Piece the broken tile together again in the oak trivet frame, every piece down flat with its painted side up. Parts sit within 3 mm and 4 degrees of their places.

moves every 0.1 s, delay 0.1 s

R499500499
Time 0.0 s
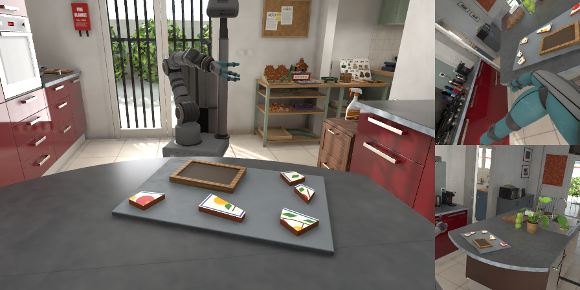C520 R519531547600506499496539408081t513490603i518589604m503590605e440536642

R499498499
R499493499e500493500
R499486499e500486500
R499478499e500478500
R499472499e501475500
R499469499e502473500
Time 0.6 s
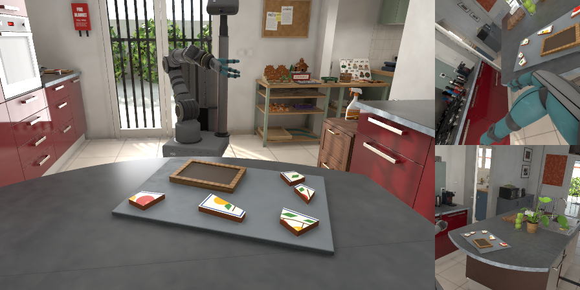C520 R519526547600506499496539408081t513490603i518589604m503590605e440532642

R500470499e501473500
R500472499e500474500
R499474499e500475500
R499476499e500476500
R499476499e500476500
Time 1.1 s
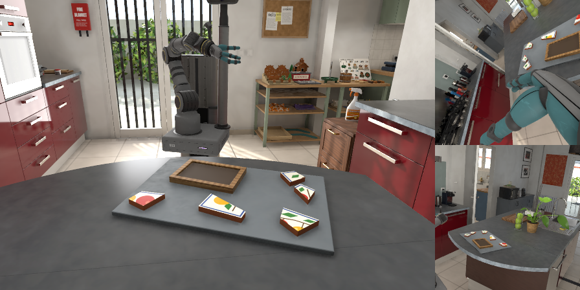C520 R519514547600506499496539408081t513490603i518589604m503590605e440520642

R499476499e500476500
R499475499e500476500
R499476499e500476500
R499476499e499476500
R499476499e500475500
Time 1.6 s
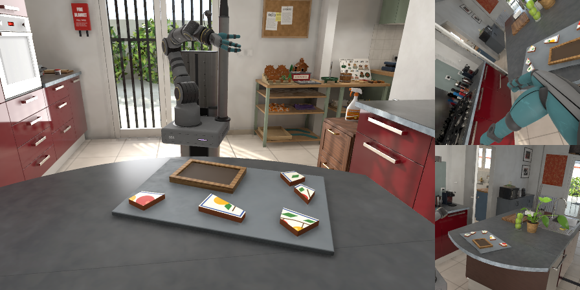C520 R519503547600506499496539408081t513490603i518589604m503590605e440510642

R499476499e499475500
R499479499e499475500
R499485499e498480500
hold
hold
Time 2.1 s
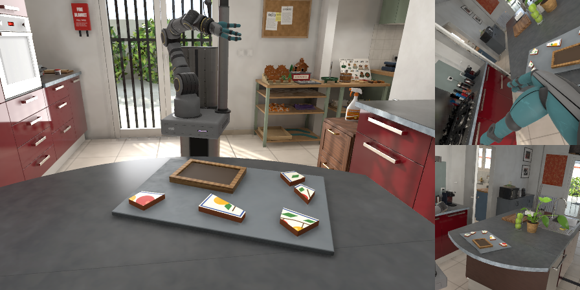C520 R519493547600506499496539408081t513490603i518589604m503590605e440499642

hold
hold
B501502500
B502508499
B505515498
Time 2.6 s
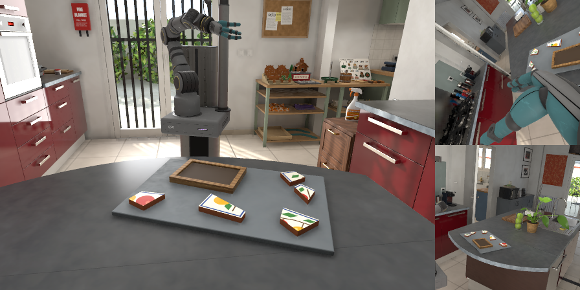C520 R519493547600506499496539408081t513490603i518589604m503590605e440498642

B508522497
B510529496
B512536494
B514542493
B516548493
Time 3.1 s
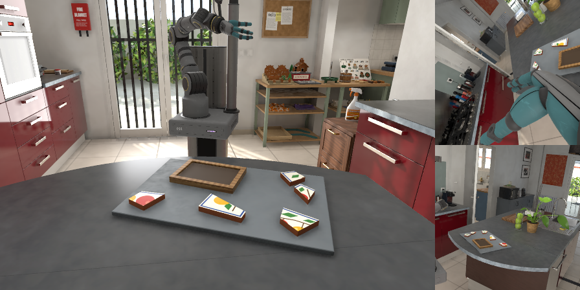C520 R531493538600506497495539408081t513490603i518589604m503590605e451498635

B518553493
R501500499 B519558492
B520561491
B522565490
B523567490
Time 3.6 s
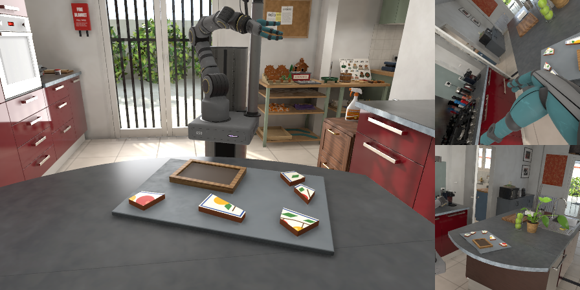C520 R555493520600506494492539408081t513490603i518589604m503590605e477498620

B524569490
B524570490
B524571489
B523570489
B523569490
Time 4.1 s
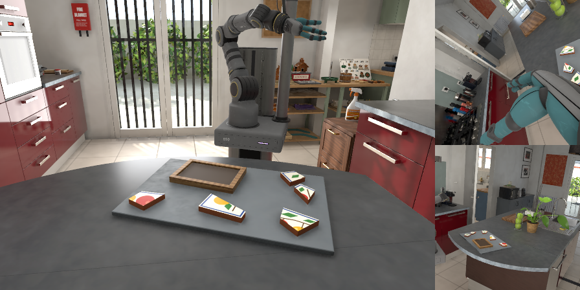C520 R584493496599506490489539409081t513490603i518589604m503590605e510498599

B523567491
B522565491
B520561491
B519557491
B518552492
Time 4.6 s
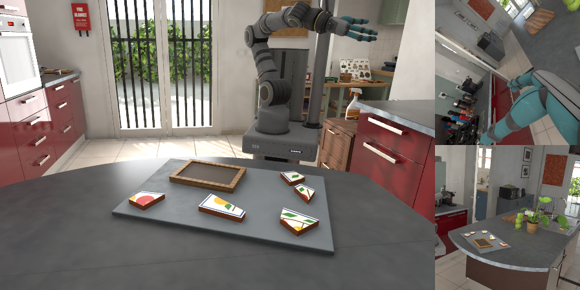C520 R611493473599506487486539409081t513490603i518589604m503590605e540498578

B516547493
B514541494
B512535495
B509528496
B507521497
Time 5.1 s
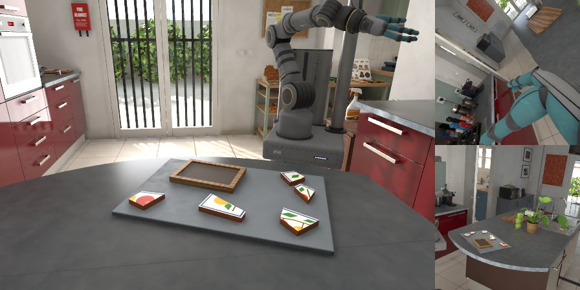C520 R627493457599506485483539410081t513490603i518589604m503590605e560498563

B505514498
B502507499
hold
hold
hold
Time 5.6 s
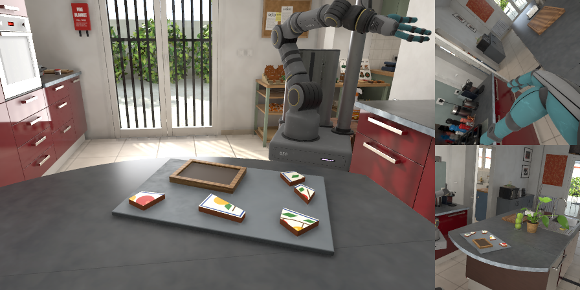C520 R630493454599506484483539410081t513490603i518589604m503590605e565498559

hold
hold
Ri499500500m500492500
Ri497500500m500471494
Ri496500500m501454476
Ri496500500m502459464
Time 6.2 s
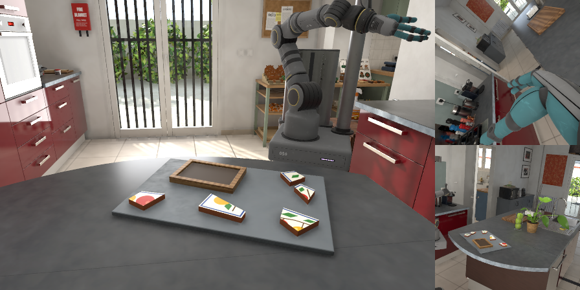C520 R630493454599506484483539410081t513490603i517589604m503577605e565498559

Rm503478468
hold
hold
Rm500500495
R497502498500501501500t500503501i500492501
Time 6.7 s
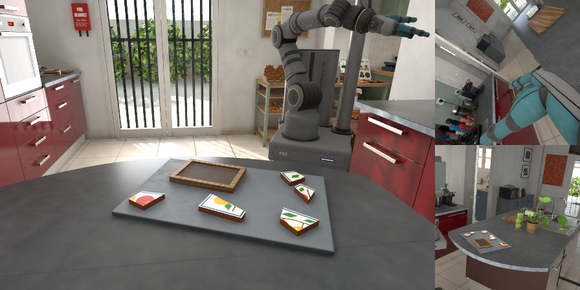C520 R630493454599506484483539410061t513490603i513589604m505537566e565498559

R490508495501502503500t500509501i500486501
R481516491501505506500t500511501i500492501
R471527487502508509500t500512500i500494500
R464535483502510512500t500505501i500493501
R460539481502511514500t500499500i500499500
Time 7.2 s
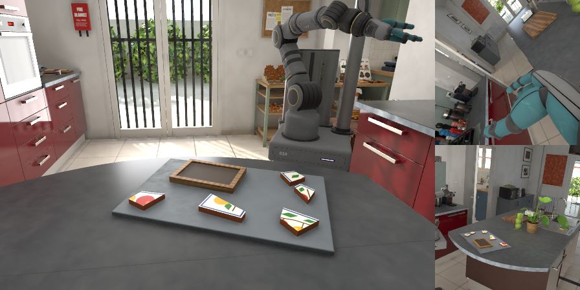C520 R625498451597512479476539411044t513501605i513577605m505537562e567499560

R459541480503511515500t500504500i500497500
R459541481503512515500t501519499i501485499m500499498
R459542481503512514500t500498500i500501500m500499500
R459543481502512514500t500498500i500504500
R460543480502512514500t499493500i499508500m500500501
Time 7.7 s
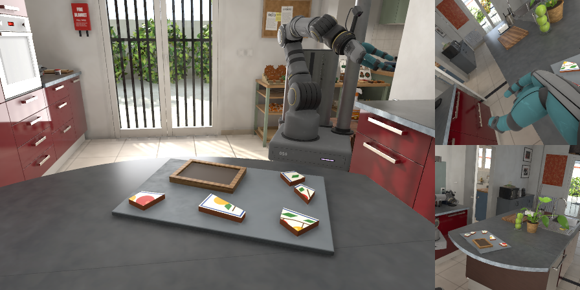C520 R607516442587533464454535418027t513511605i513566606m505536561e572497560

R461543480503511514500
R461544481503511514500t500499499
R461544482503511514500
R462545482502512513500
R463545482502511513500
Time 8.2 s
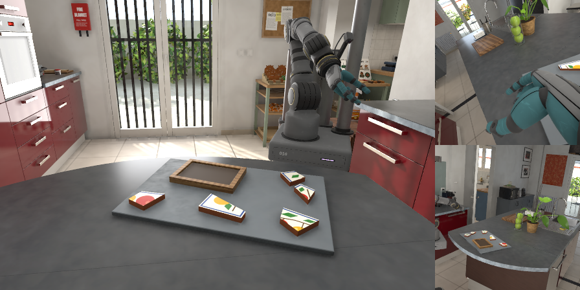C520 R590536434572551453435526429037t513505605i512574606m505536562e577493553

R464547482502511513500
R464547482502511513500
R466549482502510513500
R467550483502510512500
R468552484502510511500
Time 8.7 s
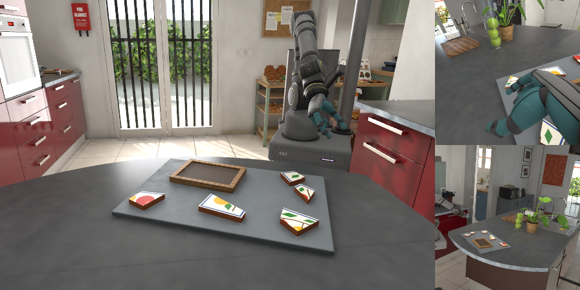C520 R573557426552565444420513441038t513505604i512574606m505536562e577487537

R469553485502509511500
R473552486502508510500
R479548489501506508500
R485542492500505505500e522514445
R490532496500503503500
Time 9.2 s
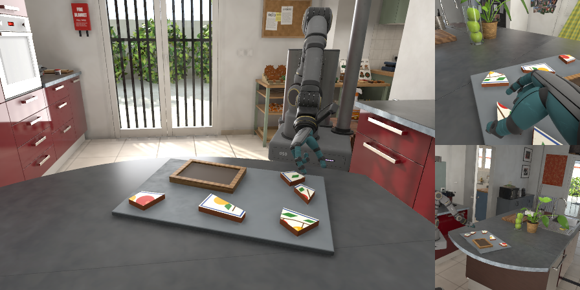C520 R561580420534573441412502452038t513505604i512574606m505536562e584488510

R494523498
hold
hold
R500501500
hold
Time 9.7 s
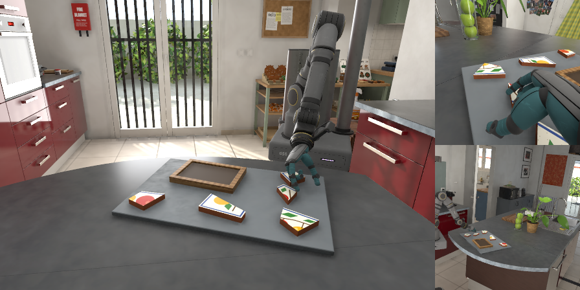C520 R558589418530574440411499454038t513505604i512574606m505536562e587492498

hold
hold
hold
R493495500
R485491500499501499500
